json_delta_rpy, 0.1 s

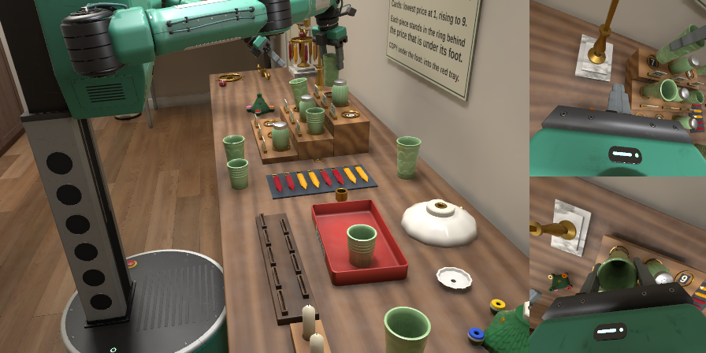R 701 194 965, 15 9 -98, 49 -87 -1, 59. L 560 358 944, 66 -26 -70, -9 -96 27, 0. Base. Camera 295 -1222 1313, 10 89 -46, 99 -14 -6

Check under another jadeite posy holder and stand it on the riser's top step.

{"right": {"position": {"x": 0.3, "y": -0.3, "z": -6.1}, "rotation": {"roll": 0.0, "pitch": -0.2, "yaw": -0.1}, "grip": 0.42}, "left": {"grip": 0.01}}
